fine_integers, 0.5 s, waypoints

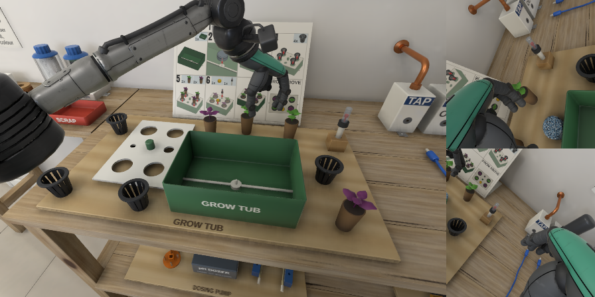R 398 -329 291, 0 0 -100, 100 0 0, 96, tips 15 -12 123, 21 106 124, 4 106 125, -13 107 122, -28 104 102. L 619 -38 147, 0 1 -100, -57 82 1, 56, tips 15 -13 124, 23 -84 125, 6 -84 125, -10 -40 65, -21 -39 59. Base. Head 6 29. Camera 173 9 390, 77 9 -63, 10 -100 -2
39799,-32915,29146,22232,22194,17,9600,1495,-1202,12307,2111,10563,12425,395,10631,12533,-1254,10666,12163,-2815,10434,10224,61946,-3840,14698,-9389,29931,200,5578,1522,-1302,12428,2350,-8375,12547,634,-8385,12514,-1000,-4011,6538,-2120,-3867,5893,0,0,0,982,4997

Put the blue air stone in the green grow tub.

39799,-32921,29148,22233,22194,18,9600,1492,-1200,12307,2112,10562,12425,393,10631,12533,-1256,10666,12164,-2816,10434,10224,62581,-5082,9375,-6821,30584,169,5950,1529,-951,12425,2344,-8409,12537,582,-8427,12509,-1006,-4030,6662,-2093,-3844,5933,-2,3,0,972,4998
